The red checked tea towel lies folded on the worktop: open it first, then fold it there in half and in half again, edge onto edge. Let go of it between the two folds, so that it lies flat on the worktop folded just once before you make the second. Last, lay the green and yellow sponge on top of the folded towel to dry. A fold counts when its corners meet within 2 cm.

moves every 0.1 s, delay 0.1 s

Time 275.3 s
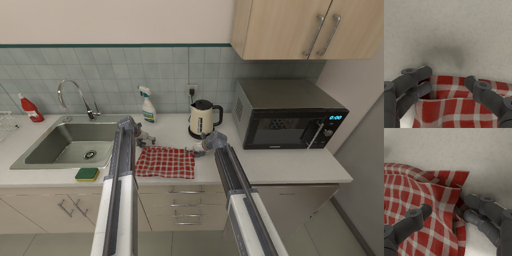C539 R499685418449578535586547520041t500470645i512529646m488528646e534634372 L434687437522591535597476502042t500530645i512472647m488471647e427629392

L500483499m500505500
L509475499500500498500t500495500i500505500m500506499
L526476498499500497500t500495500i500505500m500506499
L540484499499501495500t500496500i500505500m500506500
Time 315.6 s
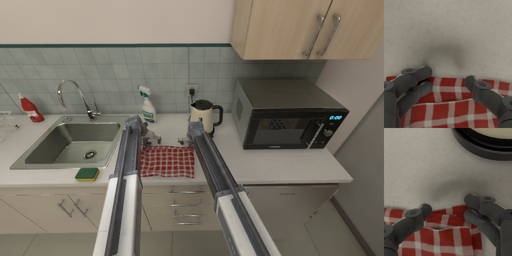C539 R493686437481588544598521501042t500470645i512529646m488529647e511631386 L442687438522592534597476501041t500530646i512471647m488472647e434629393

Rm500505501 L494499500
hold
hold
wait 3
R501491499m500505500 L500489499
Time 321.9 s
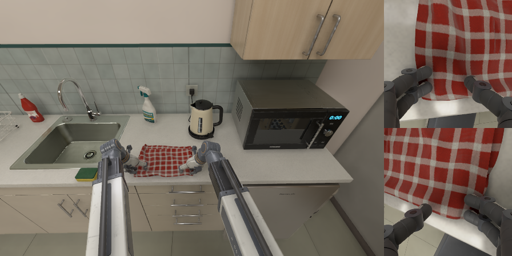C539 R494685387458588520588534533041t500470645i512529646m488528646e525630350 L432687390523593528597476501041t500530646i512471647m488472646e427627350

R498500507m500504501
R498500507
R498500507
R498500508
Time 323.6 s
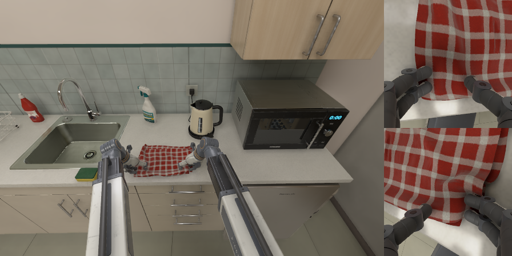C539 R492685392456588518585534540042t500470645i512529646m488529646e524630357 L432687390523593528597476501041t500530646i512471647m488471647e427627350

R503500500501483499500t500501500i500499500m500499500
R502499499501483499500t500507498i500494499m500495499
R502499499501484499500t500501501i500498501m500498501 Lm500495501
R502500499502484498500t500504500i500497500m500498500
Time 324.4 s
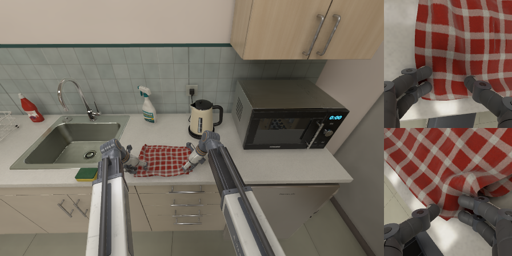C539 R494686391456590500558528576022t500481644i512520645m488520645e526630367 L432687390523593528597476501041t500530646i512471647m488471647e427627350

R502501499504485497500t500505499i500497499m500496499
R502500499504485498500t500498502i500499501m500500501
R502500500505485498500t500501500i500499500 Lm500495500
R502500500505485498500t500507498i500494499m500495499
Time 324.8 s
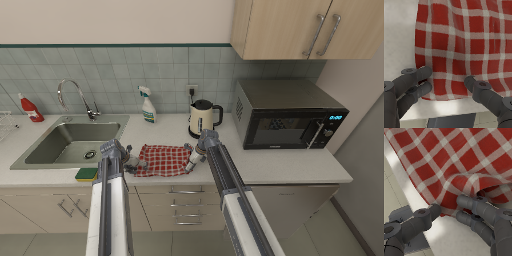C539 R495687391460592496541522589018t500483644i512519646m488517645e525629369 L432687390523593528597476501041t500530646i512471647m488471647e427627350

R502501500506485498500t500501500i500499500m500501501
R502501500506485498500t500507498i500494499m500495499
R502500499505488499500t500496502i500501501m500502501
Rt500502500i500498500m500499500 Lm500496501
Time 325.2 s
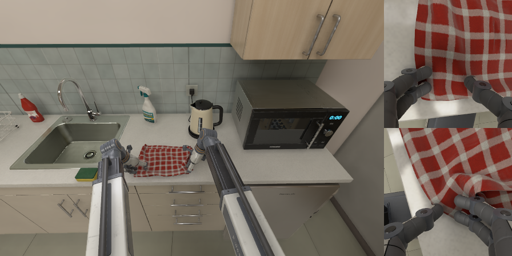C539 R496687392464593495521513597012t500486644i512516645m488514645e524629370 L432687390523593528597476501042t500530646i512471647m488471646e427627350

Rt500495502i500502501m500504502
R500499500500500500500 Lm500496502
Rm500505502
R500500498504500499500
R500501496510500498500m500505502
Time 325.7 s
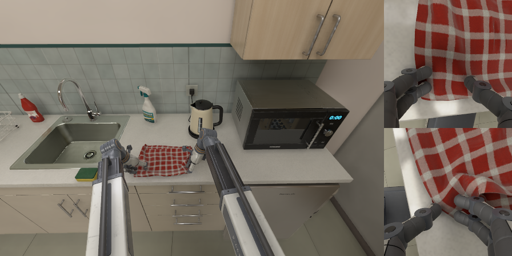C539 R496687392464593495515511598016t500483645i512516646m488515646e523629370 L432687390523593528597476501042t500530646i512471647m488471647e427627350

R500502495515500498500
R500502495517500497500
R500502496517500497500 Lm500496501
R500502497517500497500m500504502
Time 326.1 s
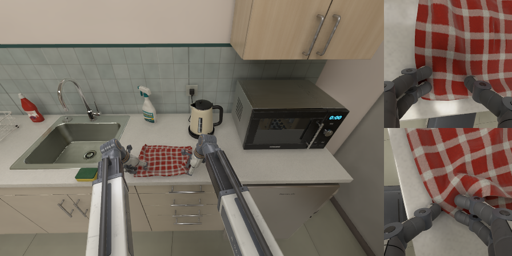C539 R496688391467594513515492599017t500482645i512516646m488516646e522629359 L432687390523593528597476501042t500530646i512471647m488471647e427627350

R500501498517500497500m500504502
R501502499517500497500m500499500
R500502499516500498500m500498499
R500502499514500498500m500497498
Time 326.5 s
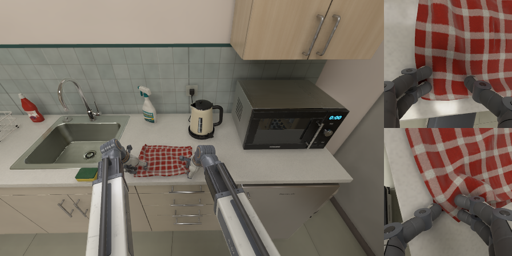C539 R496688390471589534514469594018t500483645i512516646m488520648e521631346 L432687390523593528597476501042t500530646i512471647m488471647e427627350

R500501499511500498500t500498502m500498499
Rt500497502
Rt500496502
hold
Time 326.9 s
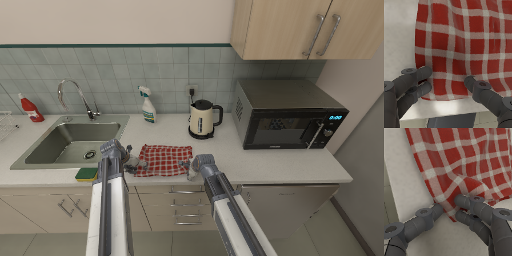C539 R496687390472584547513455588015t500485645i512516646m488517647e521633338 L432687390523593528597476501042t500530646i512471647m488471647e427627350

Rt500495502
Rt500494502
R500501501
R502501500
R504501499t500494502
R507501497t500493502
R508501496 L501500500
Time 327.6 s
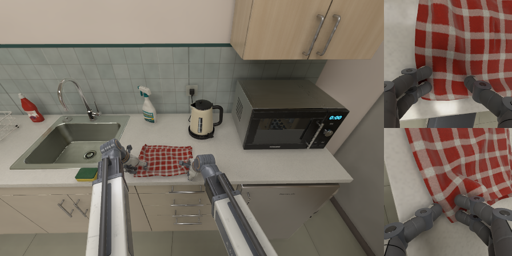C539 R497687390472584547513455588016t500484645i512516646m488517647e521633337 L432687390523593528597476501042t500530646i512471647m488471647e427627350

R508501496t500493503
R507501496
R508501496 Lm500497500
R508501496t500493502
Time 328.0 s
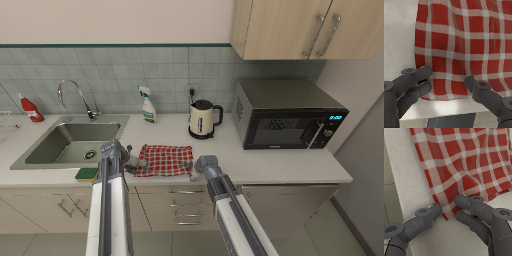C539 R500687388472584547513454588016t500483646i512516646m488517647e523633336 L432687390523593528597476501042t500530646i512471647m488471647e427627350

R508501496
R508501496t500492502
R506501496
hold
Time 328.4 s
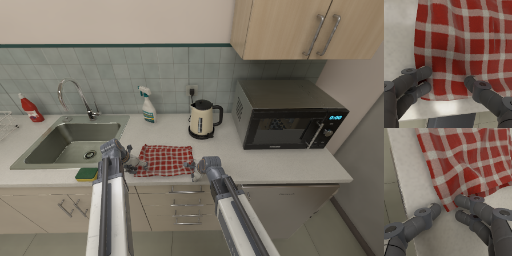C539 R503687387472584547514455588017t500482646i512516646m488517647e526633334 L432687390523593528597476501042t500530646i512471647m488470646e427627350

R502501499t500493501
Lm500498501
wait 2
R501497500
R501493503t500495502
R500493508 Lm500498501
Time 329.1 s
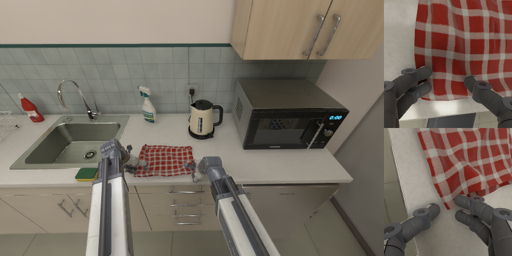C539 R503686387472584547513455588020t500480646i512516646m488517647e526632334 L432687390523593528597476501042t500530646i512471647m488471646e427627350

R500495512t500503499
R500498513t500505498
R500501510t500505498
R500505505
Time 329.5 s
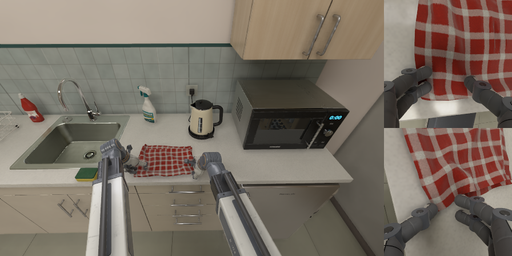C539 R503685391473584547513455588021t500479646i512516646m488517647e526631338 L432687390523593527597476501042t500530646i512471647m488471647e427627350

R500506501t500502500
hold
hold
R501500500
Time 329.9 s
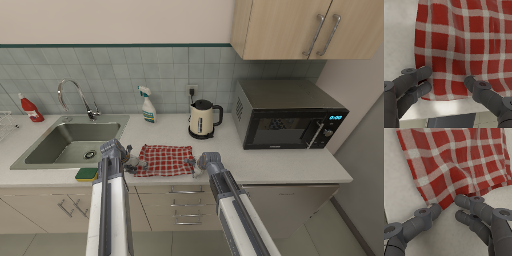C539 R503687393472584547513455588017t500483645i512516646m488517647e526633340 L432687390523593527597476501042t500530646i512471647m488471647e427627350

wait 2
Rt500498501 Lm500499501
R499500501
R498500503
R497500505
R497500506
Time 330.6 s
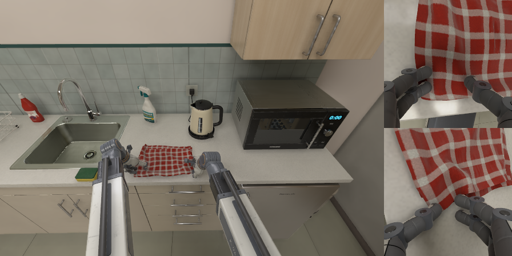C539 R503687394473584547513455588016t500483645i512516646m488517647e525633341 L432687390523593528597476501042t500530646i512471647m488471647e427627350

R497500507t500497501
R497500507
R497500507
R497500506
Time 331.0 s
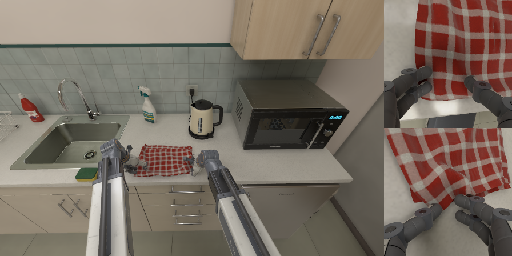C539 R501687396473584547513455588017t500483645i512516646m488517647e524633343 L432687390523593528597476501042t500530646i512471647m488471647e427627350

R498500505t500497501 Lm500498500
hold
hold
hold
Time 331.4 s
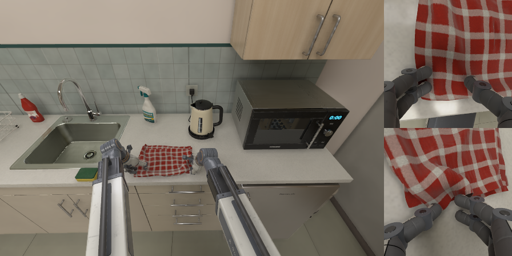C539 R500687398473584547513455588017t500483645i512516646m488517647e523633345 L432687390523593528597476501042t500530646i512471647m488471647e427627350

Rt500496501
hold
R500500500
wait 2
R500495499
R500492497
R501492491t500499501
R502494484t500502500
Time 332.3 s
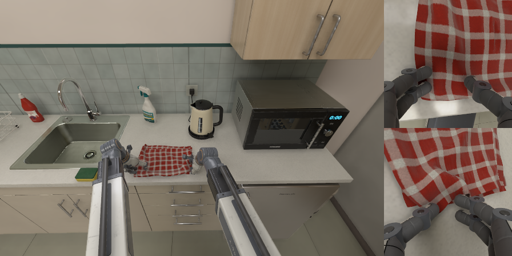C539 R500685397473584547513455588020t500479646i512516646m488517647e524632345 L432687390523593527597476501042t500530646i512471647m488471646e427627350

R503497481t500503499
R502500483
R501501490
Lm500499501
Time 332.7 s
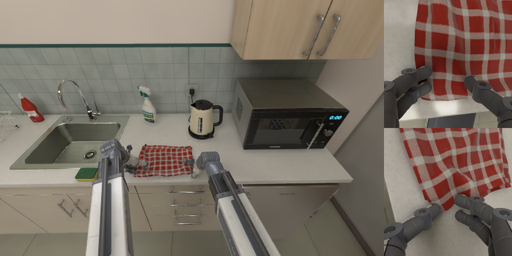C539 R501685391473584547513455588018t500482645i512516646m488517647e525631338 L432687390523593527597476501042t500530646i512471647m488471646e427627350

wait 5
R501499500
Lm500498501
hold
hold
R496499496
R491499494
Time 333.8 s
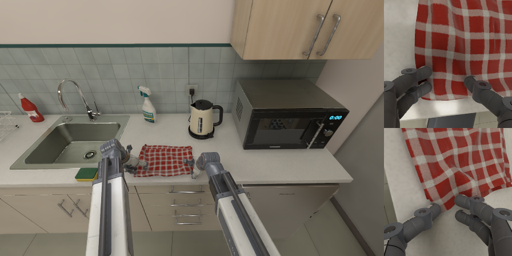C539 R501685391473584547513455588017t500482645i512516646m488517647e525631338 L432687390523593527597476501042t500530646i512471647m488471647e427627350

R488500494
R489500497 Lm500498500
R492501501
R495502504
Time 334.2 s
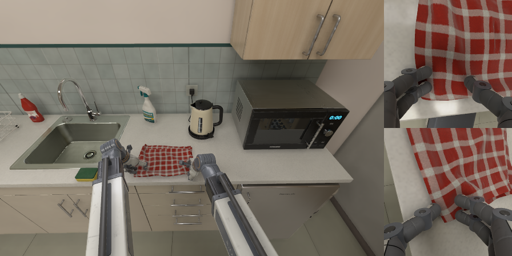C539 R497685389473584547514455588017t500482645i512516646m488517647e521631336 L432687390523593527597476501042t500530646i512471647m488471647e427627350

R498502504
R500502504
R501503502
R501503501
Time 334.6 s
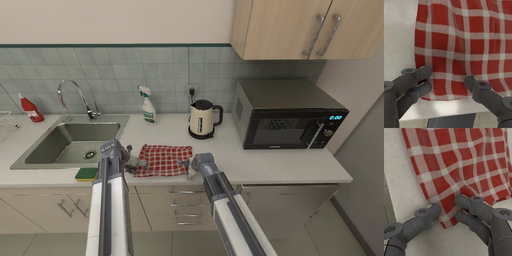C539 R496686391473584547513455588017t500482645i512516646m488517647e520632338 L432687390523593527597476501042t500530646i512471647m488471646e427627350

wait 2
Rt500498501
hold
Rt500497501
hold
Rt500496502
R503501499
R506501499 Lm500499501
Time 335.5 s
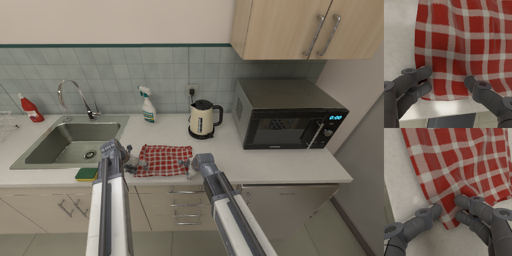C539 R496687391472584547514455588016t500484645i512516646m488517647e520633338 L432687390523593528597476501042t500530646i512471647m488471646e427627350

R508501498t500496502
R508501498t500495502
R508501498 Lm500498501
R509501498
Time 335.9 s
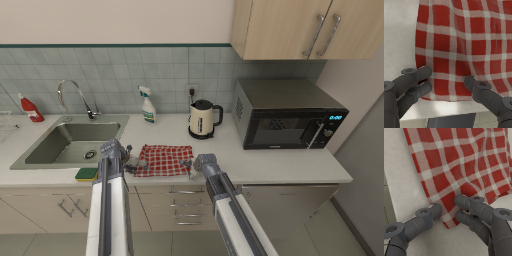C539 R499687390472584547514455588016t500484645i512516646m488517647e522633338 L432687390523593528597476501041t500530646i512471647m488471647e427627350

R509501498t500494501
R508501498
R505501499
hold
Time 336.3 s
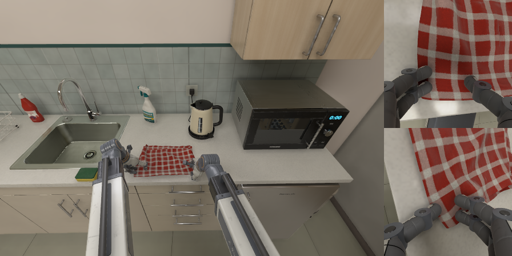C539 R502687390472584547514455588017t500483645i512516646m488517647e525633337 L432687390523593528597476501041t500530646i512471647m488472647e427627350

Rt500495502
Rt500495502
R502500499 Lm500497501
hold
Lm500496501
R501501499
hold
R501502499500496500500 L500496499
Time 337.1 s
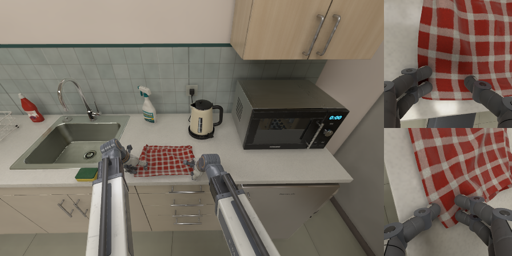C539 R502686390472584547514455588018t500482646i512516646m488517647e525632337 L432687390523593528597476501041t500530646i512471647m488472647e427627350

R500503498499493501500 L501492499
R501504499493494503500 L505488500m500498500
R502504501487498505500 L511486500m500501499
R502503502484500505500 L517488500m500502499
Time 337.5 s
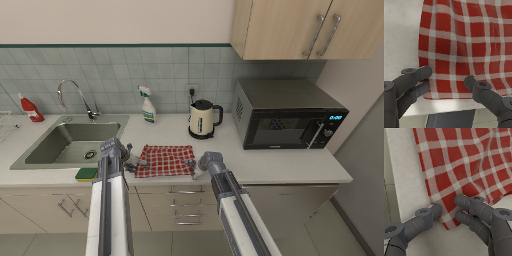C539 R502687390467585540509461591016t500484645i512516646m488517647e527632340 L433684390523593528597476501043t500530646i512471647m488469647e428625350

R502503501484500505500t500493502 L522491500
R501503501484500505500 L526496500m500501500
R501503501483500506500t500492502 L526499499
R501501502483499506500 L525504499500499500500
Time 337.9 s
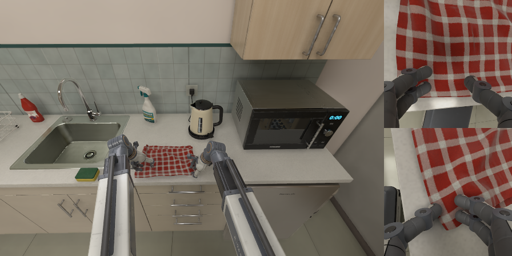C539 R502688390460590520511483598017t500483645i512516646m488517647e530631352 L443681390523593528597476501042t500530646i512471647m488470647e435623349

R501500501483499505500t500493502 L522508499
R501500501483499505500t500498500 L514509499
R500500500484499505500t500504499 L505507499
R500500500489500503500t500505499
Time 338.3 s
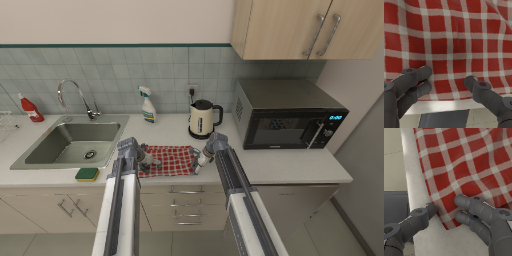C539 R502687391454589499511507599023t500477647i512516646m488516646e533631365 L450685390523593528597476502042t500530646i512471647m488471647e442625349

Rt500505499
Rm500502501 L500499499
Rm500502502
Rt500498500i500503500m500505502
R499500500m500506502
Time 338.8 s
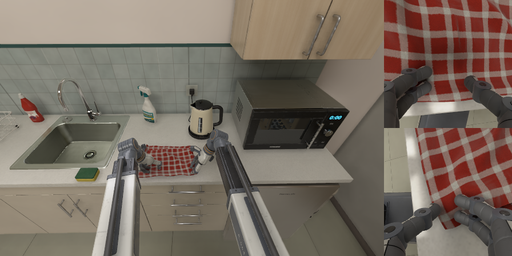C539 R502687391452588493511514599017t500482646i512517646m488515646e534632370 L450685390523593528597476502042t500530646i512471647m488471647e442626348

R499500501t500496500i500504500m500509502
R498500502i500503500m500510502
R498500503t500497500i500503501m500512502
R498500503t500497500i500504500m500513501
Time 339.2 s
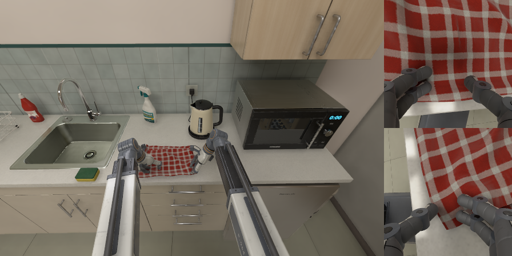C539 R501687392452588493511514598024t500478646i512521646m488518646e534631371 L450685390523593528597476502042t500530646i512471647m488471647e442626348

R498499503t500497500m500513501
R498499503t500496500i500504500m500514501
R498500503m500512501
hold
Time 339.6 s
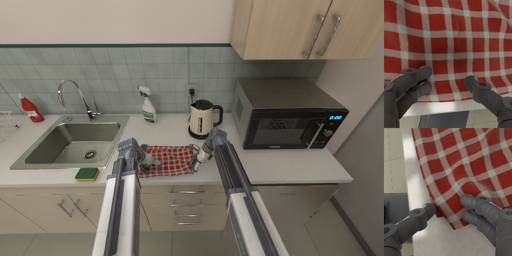C539 R501686393452588493511514598035t500474646i512525647m488528646e533631373 L450685390523593528597476502042t500530646i512471647m488471647e442626348

Rm500507501
Rm500505501
hold
Rm500503502
hold
R500500500500499500500m500502502
R501502500504498500500 L500500499
R501503501509497500500m500501501
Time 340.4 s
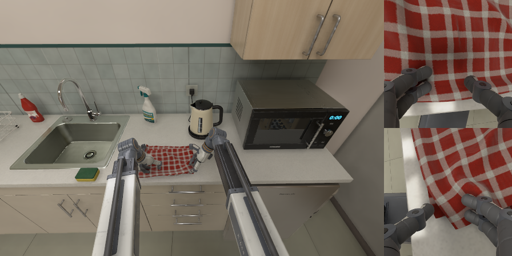C539 R501686394453588493510513599037t500473646i512526647m488529647e533631373 L450685390523593528597476502042t500530646i512471647m488471647e442626349

R502504501511497499500 L500500498
R502504502512496499500 L500500498
R502503501511496499500m500503501 L500501498
R502503500511497499500
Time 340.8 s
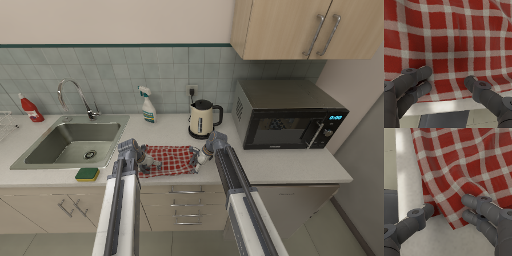C539 R501687395453588505505497600036t500473646i512526647m488526647e533631368 L450686389523593528597476502042t500530646i512471647m488471647e442626348

R501501499513500499500 L501500498
R501499497516502499500 L501500498501500500500
R501498496518504499500m500501500 L500501498
R501498496518506499500m500498499
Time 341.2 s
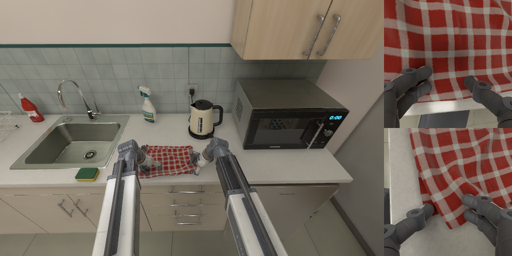C539 R502687395454586523505477597038t500473645i512526647m488529648e533632358 L450686389523593528597476502042t500530646i512471647m488471647e442627347

R501499496517507498500 L500500499
R501499496516507498500m500498499 L500501498
R501499497511505498500
Rt500498500
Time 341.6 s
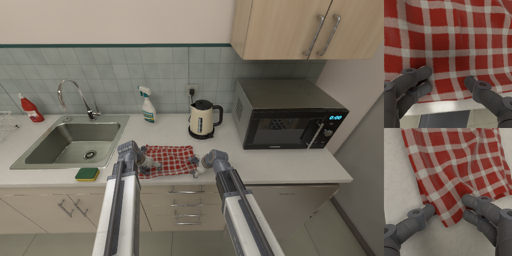C539 R502686394459579545513456589035t500474645i512526647m488527647e532634343 L450687389523593529597476502041t500530646i512471647m488472646e442627347

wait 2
Rt500497501
L501499500m500497501
hold
Rt500497501 L497500499
Rt500496501 L494500499
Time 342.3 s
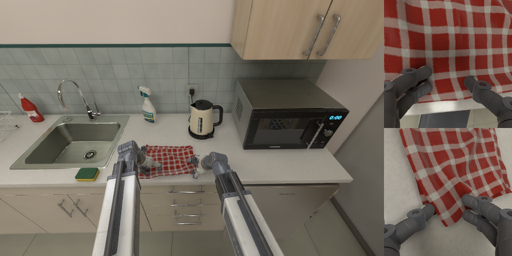C539 R502686394460579547514454588035t500474645i512526647m488527646e531635341 L450687389523593528597476502041t500530646i512471647m488472647e442627347

L492500500
L491499500m500496501
L491499500
Rt500496502 L492500499m500495501
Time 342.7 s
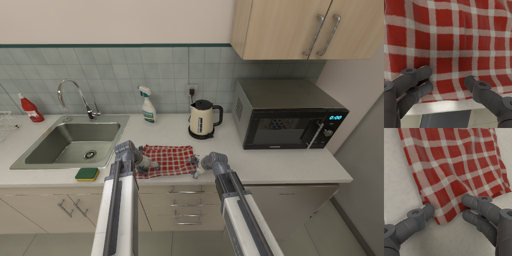C539 R502686394460579547514454588035t500474645i512526647m488527646e531634341 L446687388523593528597476502041t500530646i512471647m488473647e440627347

L492500499m500495500
Rt500495502 L492499500
Rt500495501 L495499500m500494501
L498500500m500494501
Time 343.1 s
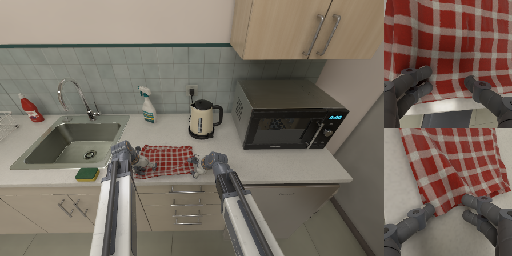C539 R502686394460579547514454588036t500474646i512526647m488527646e531634341 L443687388523593528597476502041t500530646i512471647m488472646e437627347

hold
Rt500495501
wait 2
Rt500494501 L498500499
L495499499m500494501
L494499500
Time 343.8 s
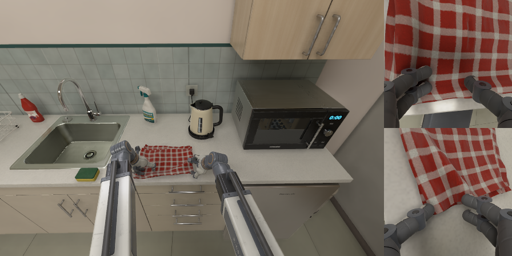C539 R502686394460579547514454588036t500473646i512526647m488527646e531634341 L442687388523593528597476502041t500530646i512471647m488472646e436627347

L497500500
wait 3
Lm500495502
hold
Rt500494501
hold
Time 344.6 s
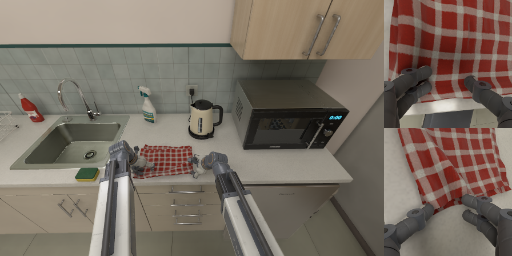C539 R502686394460579547514454588036t500473646i512526647m488527646e531634341 L441687388523593528597476502041t500530646i512471647m488471647e435627347

R500499499
R500495499 Lm500494501
R500493501
R498492503t500498500
R497495504t500503499
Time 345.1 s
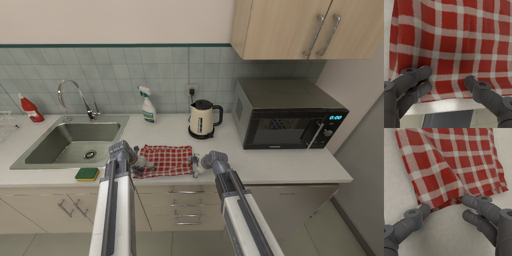C539 R502684394460579547514454588041t500468646i512526647m488527646e531633341 L441687388523593528597476502042t500530646i512471647m488471647e435627347

R496499504t500505499
R497502504
R499505502
R500506500
